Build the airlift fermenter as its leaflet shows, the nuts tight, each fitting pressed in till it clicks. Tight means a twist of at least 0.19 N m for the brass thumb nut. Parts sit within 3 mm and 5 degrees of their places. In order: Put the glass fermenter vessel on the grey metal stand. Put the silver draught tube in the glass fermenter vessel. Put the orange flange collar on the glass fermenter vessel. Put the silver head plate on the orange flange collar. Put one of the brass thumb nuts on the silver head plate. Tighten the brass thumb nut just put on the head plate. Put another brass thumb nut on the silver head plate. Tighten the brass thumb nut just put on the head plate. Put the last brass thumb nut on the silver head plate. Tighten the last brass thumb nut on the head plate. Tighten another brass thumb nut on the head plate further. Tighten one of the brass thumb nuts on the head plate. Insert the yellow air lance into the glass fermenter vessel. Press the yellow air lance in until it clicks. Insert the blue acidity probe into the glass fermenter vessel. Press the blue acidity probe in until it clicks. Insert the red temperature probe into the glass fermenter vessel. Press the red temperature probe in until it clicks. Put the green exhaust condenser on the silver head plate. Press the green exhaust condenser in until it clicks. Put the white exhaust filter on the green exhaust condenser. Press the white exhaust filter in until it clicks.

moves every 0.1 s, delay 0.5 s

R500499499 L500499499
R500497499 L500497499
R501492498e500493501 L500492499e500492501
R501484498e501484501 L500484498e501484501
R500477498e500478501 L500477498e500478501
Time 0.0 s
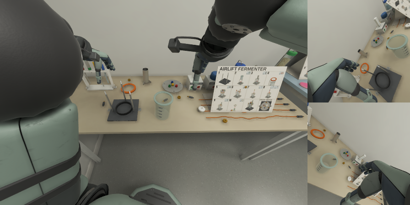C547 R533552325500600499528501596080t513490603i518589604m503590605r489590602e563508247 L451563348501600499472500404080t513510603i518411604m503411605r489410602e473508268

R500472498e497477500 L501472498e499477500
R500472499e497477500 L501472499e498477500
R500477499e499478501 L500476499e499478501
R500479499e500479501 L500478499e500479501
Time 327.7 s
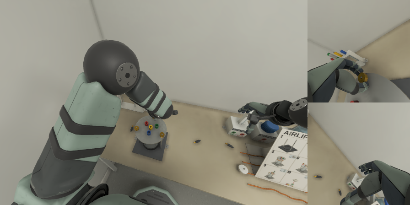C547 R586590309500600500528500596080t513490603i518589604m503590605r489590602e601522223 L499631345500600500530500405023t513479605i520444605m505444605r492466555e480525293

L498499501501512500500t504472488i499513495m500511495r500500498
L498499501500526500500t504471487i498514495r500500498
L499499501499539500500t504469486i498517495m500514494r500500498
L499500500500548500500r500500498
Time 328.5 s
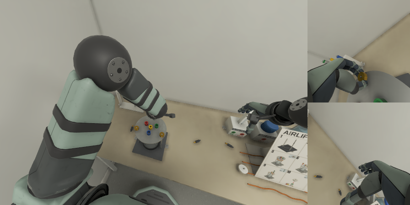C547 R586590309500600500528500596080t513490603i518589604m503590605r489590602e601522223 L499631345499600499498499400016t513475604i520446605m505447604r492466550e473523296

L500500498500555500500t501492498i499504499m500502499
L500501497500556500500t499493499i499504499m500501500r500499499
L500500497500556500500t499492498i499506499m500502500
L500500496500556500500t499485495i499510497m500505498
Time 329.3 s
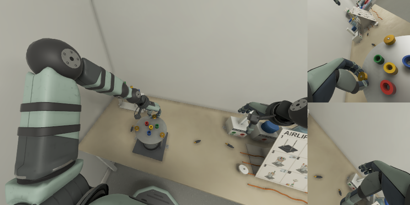C547 R586590309500600500528500596080t513490603i518589604m503590605r489590602e602522222 L500631345500600501401500486018t514476604i519444605m505447605r492464547e446529306

L498500495500555501500t494475490i498516495m501509496
L498500497500555500500t493477491i498513496
L499500498500555500500t491480492i498509497m501510496
L502500500500555500500t489485495i499503499m500508497
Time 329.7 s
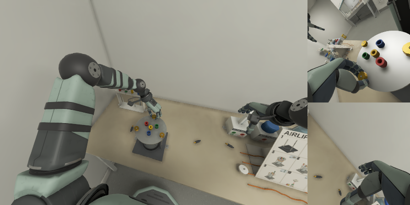C547 R586590308500600500528500596080t513490603i518589604m503590605r489590602e601522221 L499631344501600500426500567016t518475604i520444605m504449604r492464547e453542314

L503499500500549501500t495491497i500500499m500506498
L506499498500540500500t495497499i500497501m500504498
L506499497501525500500t494502500i501495501m500502499r500500501
Lt492510502i501492502m500497500r500501504
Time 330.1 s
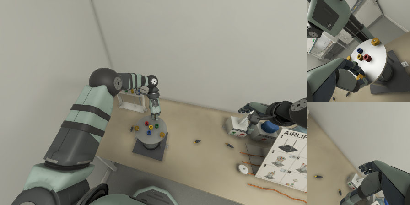C547 R586589308500600500528500596080t513490603i518589604m503590605r489590602e602522222 L499631344500600500486500599010t520472603i519451604m505447605r492464547e462551318

Lt490516503i501489502m500492501r500501504
L504499497500500499500t490517503i500490502m500492501r500502506
L503499496t491512501i500494500m500494500r500501506
Lt496506500i500496500
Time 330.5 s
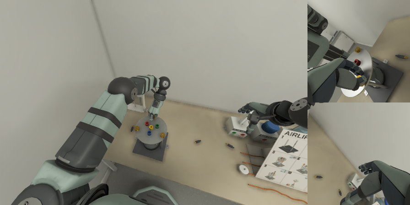C547 R586590308500600500528500596080t513490603i518589604m503590605r489590602e602522222 L498631344500600499548501588004t522466602i519451603m505447604r492464547e474558316

Lt500501500r500500502
Li500499500
hold
hold
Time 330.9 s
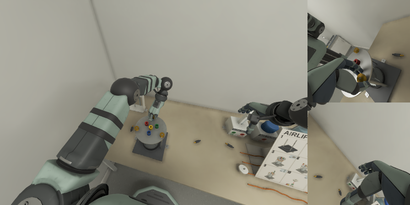C547 R586590308500600500528500596080t513490603i518589604m503590605r489590602e602522222 L499631344500600500552500585029t514482605i520440606m505439605r492466553e475559316

hold
hold
hold
hold
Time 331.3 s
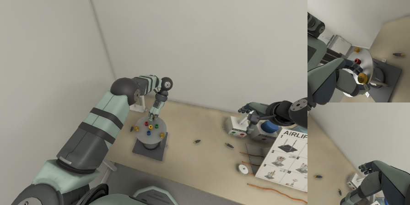C547 R586590308500600500528500596080t513490603i518589604m503590605r489590602e602522222 L499631344500600500552500585034t512484605i520437605m505437605r492466556e476559315

hold
L499500498500489500500
L499500498500476500500
L498500499500463500500
L498499500500456500500
L498499500501453500500
L499499499501452499500
L500499499500452499500
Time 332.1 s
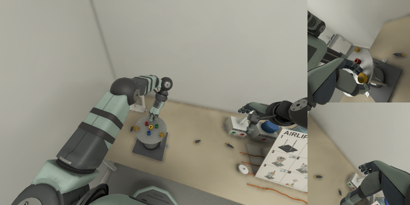C547 R586590308500600500528500596080t513490603i518589604m503590605r489590602e601522222 L499631344500600500547500588034t513484605i520437605m505437605r492466556e475558316

L499499499500452499500
L499499499500453500500e475474491
L499499500501454500500
L499499500501460499500
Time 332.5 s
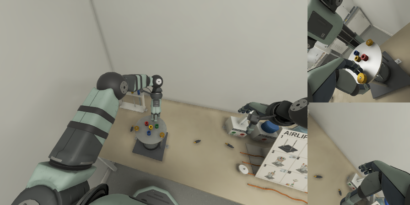C547 R586590308500600500528500596080t513490603i518589604m503590605r489590602e602522222 L499631344500600500482500598034t513484605i520438605m505437605r492466556e462551317

L499499500501469499500
L500499499500483500500
L500500499500494500500
hold
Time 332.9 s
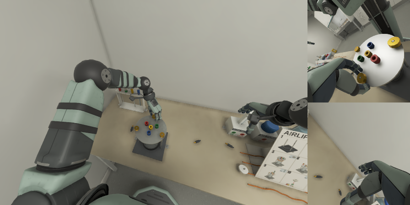C547 R586590308500600500528500596080t513490603i518589604m503590605r489590602e602522222 L499631344500600500423500564034t513484605i520437605m505437605r492466556e452540314

hold
L499499499
hold
hold
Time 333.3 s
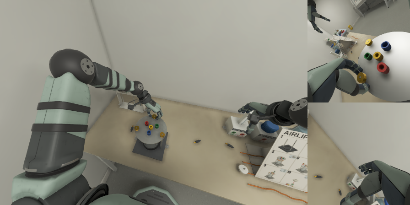C547 R586590309500600500528500596080t513490603i518589604m503590605r489590602e602522223 L499631344500600500405500532034t513484605i520437605m505437605r492466556e449536312

hold
L500499500
L501499500
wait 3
L499499499
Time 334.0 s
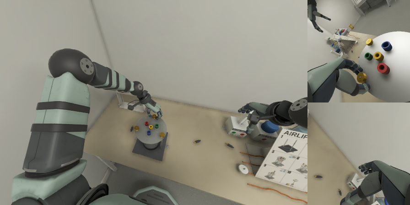C547 R586590309500600500528500596080t513490603i518589604m503590605r489590602e602522222 L499631344500600500405500531034t513484605i520437605m505437605r492466556e449536311

L499498499t500498500i500501500m500501500
Lt500494500i500505500m500505500
Lt500491500i500508500m500508500
Lt500489500i500510500m500510500
Lt500495500i500505500m500504500
Lt500499499i500501500m501500500
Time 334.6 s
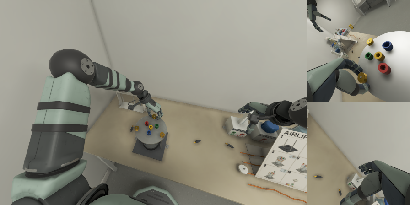C547 R586590309500600500528500596080t513490603i518589604m503590605r489590602e602522222 L500631344500600500405500531034t513484605i520437605m505437605r492466556e449536312

Lt502479492i498510496m500509496r500500498
Lt505461479i497520492m499518491
Lt508452466i496527487m498524486r500500497
Lt508454467
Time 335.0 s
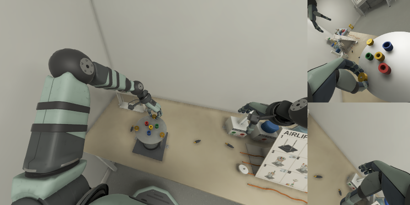C547 R586590309500600500528500596080t513490603i518589604m503590605r489590602e602522222 L500630344500600500405500531020t513477605i520444606m505445606r492466556e449536311

Lt508454467i495527487m499524486r500500498
Lr500500498
Lr500500498
Lt508455468r500500498
L501499498500505500500t507457470i495525488m499522487r500500498
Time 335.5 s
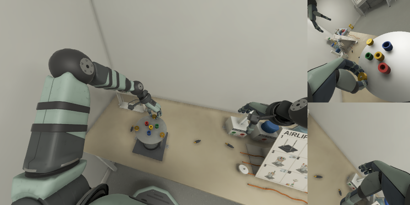C547 R586590309500600500528500596080t513490603i518589604m503590605r489590602e602522222 L500631344500600500405500531015t513474604i521446605m505446605r492466554e449536311

L501499498500511500500t507458472m500521488r500500498
L501499498500514500500t506459474i495524489m499521489r500499498
L501499498500514500500i496524489m500520489
L500499498500513500500r500499499
L500499497500511500500
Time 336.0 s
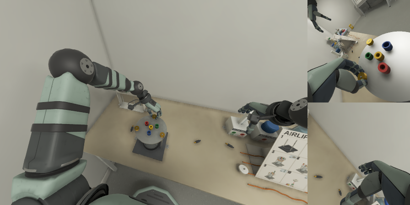C547 R586590308500600500528500596080t513490603i518589604m503590605r489590602e602522222 L500631344500600500405500532015t513474604i521446605m505447604r492466550e449536311

L500499498500509500500
L500499498500509500500m501518490r500499499
L500499497500510500500t501458473i498525488
L499499497500509500500
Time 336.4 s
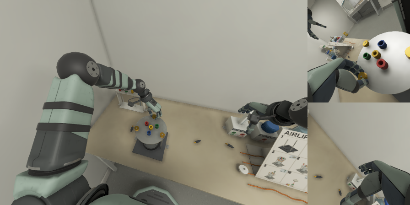C547 R586590308500600500528500596080t513490603i518589604m503590605r489590602e602522222 L500631344500600500413500549015t516474604i520446605m504448604r492465548e451538313

L498499496500507500500
L499499498501505500500
L499499498500504500500t498457472
L499499498500503500500
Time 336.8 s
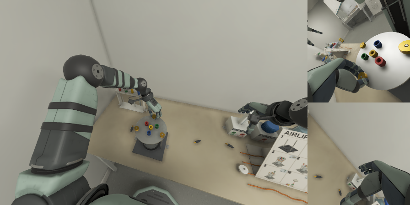C547 R586590308500600500528500596080t513490603i518589604m503590605r489590602e602522222 L500631344500600500420500560015t519474604i519445605m504449604r492464547e452540314

L499499498500503500500t497456471i499525488m498519489
L499499498500503500500
L499499498500506500500
L499499499500508500500
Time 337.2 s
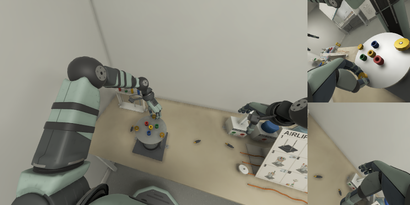C547 R586590308500600500528500596080t513490603i518589604m503590605r489590602e602522222 L500631344500600500426500567015t519475604i517446605m506448604r492464547e454542314

L500499499500507500500
L500499499500504500500t496457472i498524489m500520489
L499499499500499500500
hold
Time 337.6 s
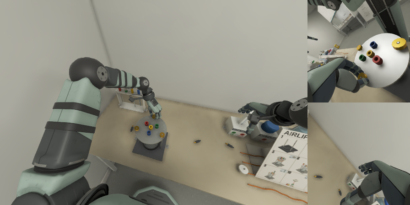C547 R586590308500600500528500596080t513490603i518589604m503590605r489590602e602522222 L500631344500600500430500571014t518474604i518447605m504448604r492464547e455543315

hold
hold
Lt495457471m498520489
Lt494457472i498523489
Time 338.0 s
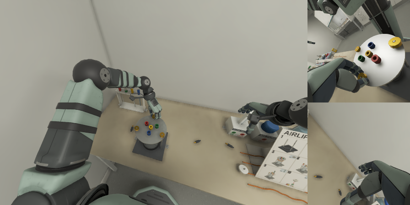C547 R586590308500600500528500596080t513490603i518589604m503590605r489590602e602522222 L500631344500600500433500575014t518474604i518447605m505448604r492464547e455544315

L499499499500503500500t494458473i498522490m498519490
L499499499500504500500
hold
Lt494459475i496519492m497519490
Lt493460476i496518493
Lt493461477i496517493
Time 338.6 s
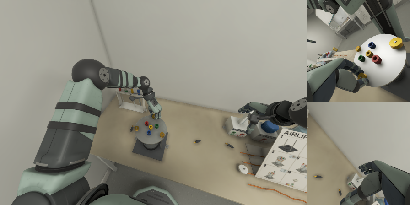C547 R586590308500600500528500596080t513490603i518589604m503590605r489590602e602522222 L499631344500600500432500574014t518474604i519447605m505447605r492464547e455544315

Lt495462478m501521489
Lt496464479i497512495m502523488
L504499500501503500500t498463477i497514494m502525486
L503499500501508500500t498461476
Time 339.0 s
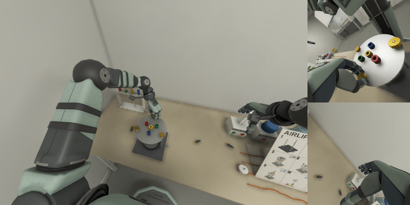C547 R586590308500600500528500596080t513490603i518589604m503590605r489590602e602522222 L499631344500600499434500575014t516474604i521447605m505446605r492464547e455544316

L502499499501512500500
L502499499501510500500t497462477i496513495m500524487
hold
L502499499500502499500t496463478i496512495
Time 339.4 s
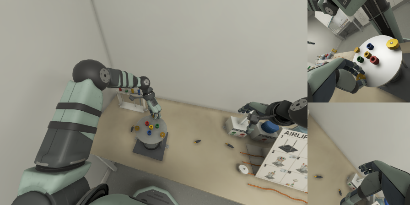C547 R586589309500600500528500596080t513490603i518589604m503590605r489590602e602522223 L499631344500600499435500576012t512473604i521451604m502445605r492464547e456544316

hold
Lt495464479
hold
L503499499501502500500
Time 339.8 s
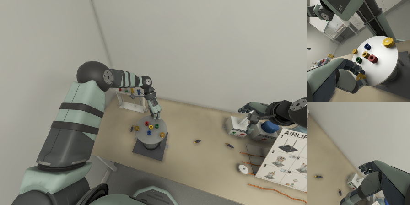C547 R586590309500600500528500596080t513490603i518589604m503590605r489590602e602522222 L499631344499600500444500583012t514473604i521451604m504444605r492464547e457546316

L502499499501506500500
L502499499500509500500
L502499499500507500500
Li497514494
Lt496463478i497514493m501525486
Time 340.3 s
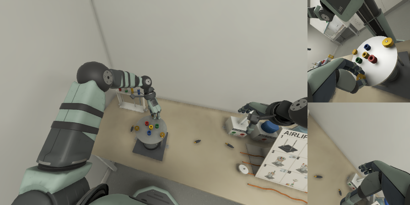C547 R586590309500600500528500596080t513490603i518589604m503590605r489590602e602522223 L499631344500600499444500583012t513473604i520451604m503445605r492464547e457546316

hold
Lt496462477i498515493
Lt497460474i497516492m500526484
L500499499500500500500t498458472i497517492m500527483
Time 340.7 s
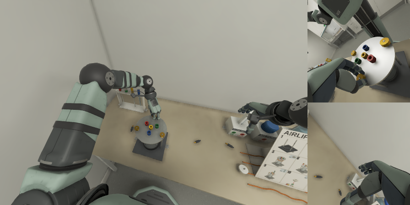C547 R586590309500600500528500596080t513490603i518589604m503590605r489590602e602522222 L499631344500600499450500587012t514473604i520450604m503445605r492464547e458547317

hold
Lt510458471i501519490m498524487
hold
Lt509463473i501510495m498526486
Lt506462472i499510495m498527486
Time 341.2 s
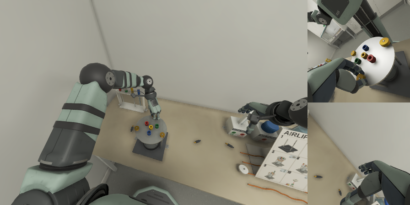C547 R586590309500600500528500596080t513490603i518589604m503590605r489590602e602522222 L498631344499600499451501587012t512472603i517451604m505445605r492464547e458547317

Lt504466473m498526486
Lt501475479i498519490
Lt502479481i498519490m499520488
L500499507t499494494i499509497m499509495r500501503
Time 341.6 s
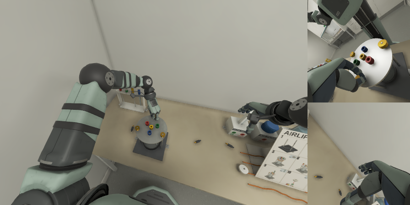C547 R586589309500600500528500596080t513490603i518589604m503590605r489590602e603522223 L498631343499600498451501587000t516465601i518459600m506445605r492464547e458547317

Lt496519505i500492502m500493501r500503506
Lt494532507i501485503m500486502r500501505
Lt493537508i501486502m500486502r500501505
Lt491542509r500500504
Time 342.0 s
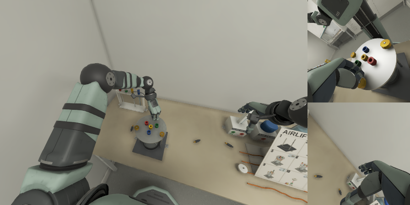C547 R586590309500600500528500596080t513490603i518589604m503590605r489590602e602522224 L498631343499600498451501587000t518454597i519451604m505452603r492464547e458548318

Lt488545507i500497499m500497500
Lt487546506i500500499
Lt485546504i500501499m500501500
Lt483542500
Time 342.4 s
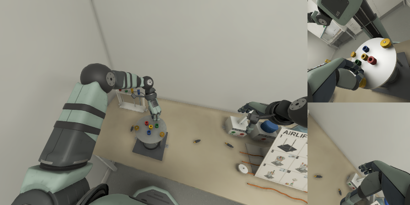C547 R586590309500600500528500596080t513490603i518589604m503590605r489590602e602522224 L499631343499600499451501587001t520456595i520441607m505443605r492466552e458548318

Lt498500500i500501500
Lt505482502
Lt506479503i499502500
Lt504486501
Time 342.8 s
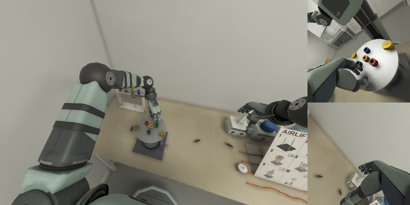C546 R586590310500600501528499596080t513490603i518589604m503590605r489590602e602522225 L498630345499600500450500587036t516485604i520436606m505437605r492466556e458547319

hold
hold
hold
hold
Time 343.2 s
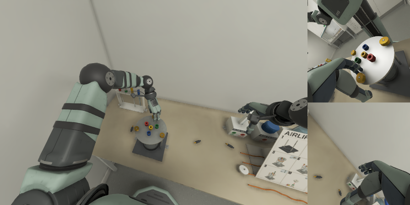C547 R586590308500600500528500596080t513490603i518589604m503590605r489590602e602522222 L498631344500600499450500587040t511490605i520437606m505438605r492466556e458547317

hold
hold
L500484499501501500500
L500469501501500500500t500499500m500501500
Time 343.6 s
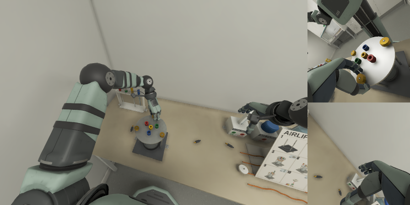C547 R586590308500600500528500596080t513490603i518589604m503590605r489590602e602522222 L499631344500600499450500587033t512484605i520438606m505438605r492466556e458547316

L495462506500493500500
L489466512500485500500
L484476520500476499500
L481486525500469499500
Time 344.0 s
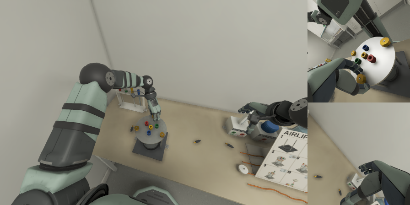C547 R586590308500600500528500596080t513490603i518589604m503590605r489590602e602522222 L498630344500600499450500587033t512484605i520438606m505438605r492466556e458547317

L479493528500465500500
L479494529500464500500
L479494529500465500500
L479493529501465500500
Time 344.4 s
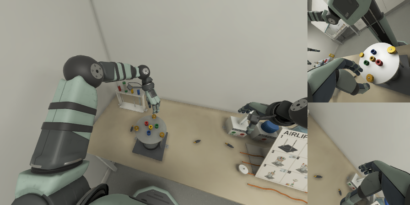C547 R586590308500600500528500596080t513490603i518589604m503590605r489590602e602522222 L495615349500600500435500576032t512483605i520438606m505439605r492466556e449540314

L479494529501465500500
L479494528501465500500
L480494528501465500500
L480494529501465500500
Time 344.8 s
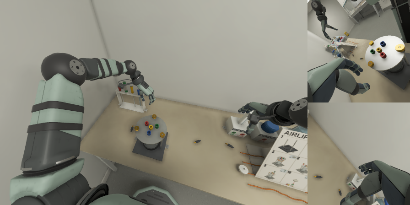C547 R586590308500600500528500596080t513490603i518589604m503590605r489590602e602522222 L488613360500600499408500540032t512483605i520438606m505439605r492466556e441539313

L480494529500465500500
L479494529500465500500
L479494529501465500500
L480494529501465500500
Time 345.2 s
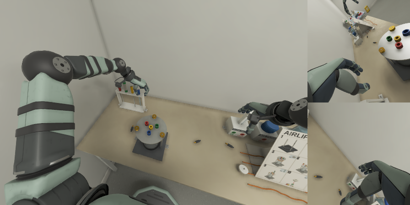C547 R586590308500600500528500596080t513490603i518589604m503590605r489590602e602522222 L480611373500600500400500491032t512483605i520438606m505439605r492466556e435536310

L480493529501465501500
L481495528500466501500
L483502524500470500500
L487509519501476500500
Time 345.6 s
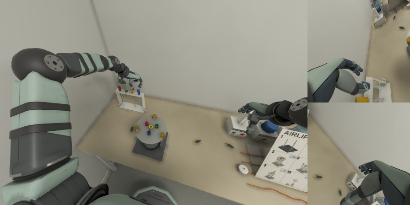C547 R586590309500600500528500596080t513490603i518589604m503590605r489590602e602522222 L471609385500600499418500443032t512483605i520438606m505439605r492466556e433534308

L492514511501486500500
L497515503
L499511499500499500500
hold
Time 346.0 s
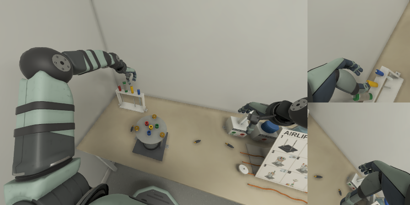C547 R586590309500600500528500596080t513490603i518589604m503590605r489590602e602522222 L463607398500600499455499411032t512483605i520438606m505439605r492466556e436534309

hold
L500499498
hold
hold
